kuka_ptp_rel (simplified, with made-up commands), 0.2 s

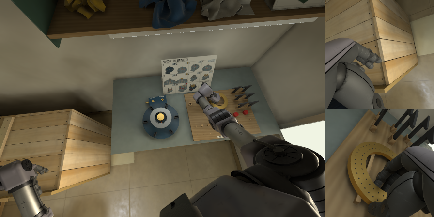R joints 23 21 28 -19 -69 121, 359 -605 35, -3 -4 -100, -53 -84 5, 22, tips 14 29 124, 22 66 125, 5 66 125, -12 42 56, -28 39 51. L joints 12 37 99 23 -105 0, 411 524 292, -54 21 -81, -84 -13 52, 96, tips 15 12 123, 26 -105 124, 5 -106 125, -16 -106 122, -40 -102 103. Torso joints 786. Base. Camera 208 -29 943, 31 -19 -93, -53 -85 0

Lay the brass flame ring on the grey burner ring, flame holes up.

R: PTP_REL {A1 -0.55, A2 0.06, A3 1.26, A4 0.28, A5 -0.72, A6 -0.22}
R: GRIP(7.6)
